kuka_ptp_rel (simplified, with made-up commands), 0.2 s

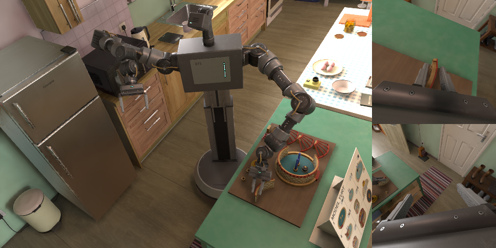R joints 5 119 23 144 -52 -4 -46, 445 -385 537, 76 14 -64, 35 -91 21, 110. L joints 74 35 -121 88 -5 -31 -73, 648 202 89, 67 -23 -71, -33 -94 0, 28. Torso joints 899. Base. Camera 1461 110 1437, -69 -17 -70, -9 98 -15

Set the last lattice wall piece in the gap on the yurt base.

R: PTP_REL {A1 0.01, A2 0.06, A3 0.03, A4 0.06, A5 0.01, A6 0.00, A7 0.09}
L: PTP_REL {A1 -0.40, A2 -0.45, A3 0.05, A4 -1.22, A5 0.25, A6 0.66, A7 -0.11}
